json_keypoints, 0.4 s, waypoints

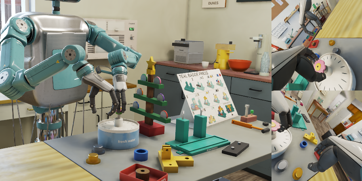R 558 -285 184, 0 0 -100, 95 30 0, 47, tips 15 16 125, 22 78 126, 4 78 125. L 503 -104 150, 2 1 -100, -71 70 -1, 48, tips 16 -14 124, 21 -77 126, 4 -77 126. Base. Camera 1276 -1241 488, -51 84 -19, 85 53 3
{"right": {"points": [558.3, -285.0, 304.2, 526.5, -295.4, 184.2, 590.1, -275.1, 184.2], "thumb": [15.5, 15.8, 124.6], "index": [21.6, 77.6, 125.6], "middle": [3.7, 77.6, 125.3]}, "left": {"points": [499.9, -104.5, 270.0, 478.7, -79.8, 149.6, 526.7, -127.4, 150.4], "thumb": [15.7, -14.1, 124.5], "index": [21.3, -76.8, 125.5], "middle": [3.8, -76.6, 125.6]}, "base": [0.0, 0.0, 0.000]}

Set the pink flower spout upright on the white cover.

{"right": {"points": [558.3, -284.9, 304.0, 526.4, -295.4, 184.1, 590.2, -275.0, 184.0], "thumb": [15.3, 16.0, 124.6], "index": [21.5, 77.7, 125.5], "middle": [3.7, 77.2, 125.3]}, "left": {"points": [500.1, -105.1, 261.3, 484.4, -85.7, 141.1, 521.4, -122.4, 141.6], "thumb": [18.8, -54.9, 111.5], "index": [20.3, -51.6, 118.5], "middle": [4.8, -61.4, 120.6]}, "base": [-0.1, 0.1, 0.000]}
